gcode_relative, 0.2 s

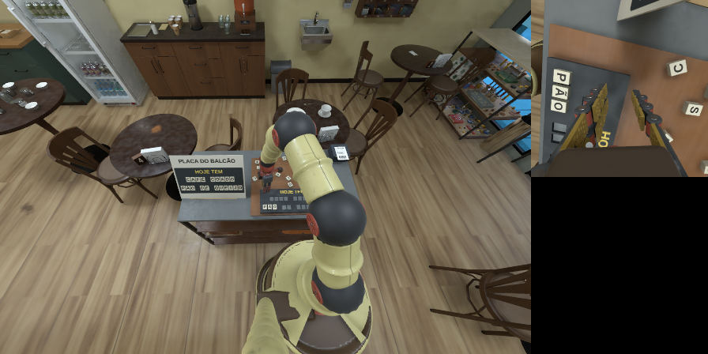R 552 181 86, -4 5 -100, 97 26 -2, 39. Base. Head -2 59. Camera 48 193 1068, 51 -2 -86, -3 -100 0

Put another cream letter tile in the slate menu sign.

G91 G1 X44.1 Y26.1 Z-2.4 A1.4 B-1.4 C6.2 S38.8
